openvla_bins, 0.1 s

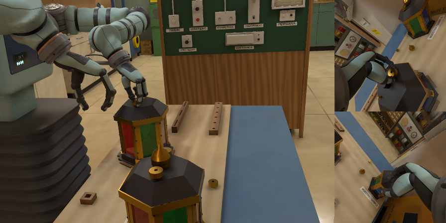R -146 -14 647, 8 93 36, 100 -5 -8, 28, tips 13 19 104, 18 59 105, 3 59 105. L -90 -27 918, 8 93 35, -84 -13 52, 6, tips 3 -27 104, 22 -52 105, 6 -38 62. Base. Camera 491, -8 -93 -35

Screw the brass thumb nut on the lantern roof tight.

128 128 128 128 128 128 87 128 128 128 128 128 128 128 128 128 128 128 128 128 128 128 0 126 132 128 130 125 129 128 128 128 128 128 128
